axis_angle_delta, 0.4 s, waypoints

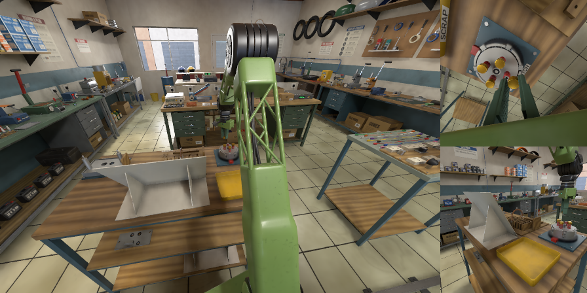R 823 -193 135, 0 0 -100, 86 52 0, 19. Base. Head -22 32. Camera 23 161 623, 78 -31 -54, -37 -93 0

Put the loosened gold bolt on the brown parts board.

position: 2.7 4.6 0.8; rotation: 0.01 0.00 -1.00 34.1; gripper: 0.0
base: 0.0 0.0 0.0
